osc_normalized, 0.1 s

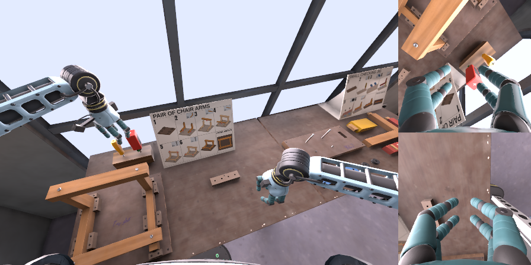R 320 -256 141, 0 0 -100, -98 -18 0, 20, tips 19 -18 131, 19 18 131, -19 18 131, -19 -18 131. L 479 312 295, 0 1 -100, 48 88 1, 48, tips 18 32 132, 19 -32 130, -19 -32 131, -19 32 131. Base. Head 0 49. Camera 131 0 708, 66 0 -75, 0 -100 0

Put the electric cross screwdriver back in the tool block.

done
